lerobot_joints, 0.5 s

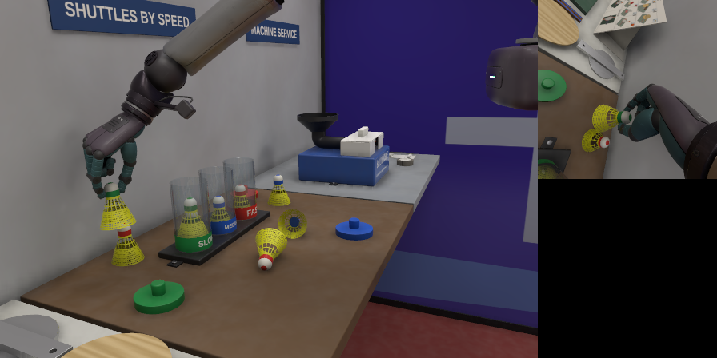R joints -11 79 -4 43 52 36 -101, 775 192 967, 25 -10 -96, 36 93 0, 11, tips 15 28 125, 15 65 126, 6 43 69, -10 41 62, -21 40 56. Torso joints 875. Base. Camera 229 798 1172, 35 -90 -25, -93 -36 -4
{"j1.pos": -10.6, "j2.pos": 78.8, "j3.pos": -4.3, "j4.pos": 43.4, "j5.pos": 52.2, "j6.pos": 35.6, "j7.pos": -100.8, "grip.pos": 12, "thumb_x.pos": 14.9, "thumb_y.pos": 28.0, "thumb_z.pos": 124.7, "index_x.pos": 15.3, "index_y.pos": 65.1, "index_z.pos": 126.0, "middle_x.pos": 6.3, "middle_y.pos": 43.4, "middle_z.pos": 69.0, "ring_x.pos": -9.7, "ring_y.pos": 40.9, "ring_z.pos": 61.6, "little_x.pos": -21.3, "little_y.pos": 40.0, "little_z.pos": 55.6, "t1.pos": 874.7, "forward.pos": 0.0, "left.pos": 0.0, "turn_left.pos": 0.0}

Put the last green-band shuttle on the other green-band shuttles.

{"j1.pos": -0.7, "j2.pos": 64.3, "j3.pos": -5.4, "j4.pos": 57.1, "j5.pos": 50.7, "j6.pos": 52.6, "j7.pos": -104.4, "grip.pos": 0, "thumb_x.pos": 15.6, "thumb_y.pos": 33.8, "thumb_z.pos": 123.2, "index_x.pos": 16.2, "index_y.pos": 58.9, "index_z.pos": 124.0, "middle_x.pos": 6.2, "middle_y.pos": 43.3, "middle_z.pos": 69.4, "ring_x.pos": -9.9, "ring_y.pos": 40.6, "ring_z.pos": 61.6, "little_x.pos": -20.9, "little_y.pos": 40.0, "little_z.pos": 55.5, "t1.pos": 869.0, "forward.pos": -0.2, "left.pos": 0.2, "turn_left.pos": 0.0}
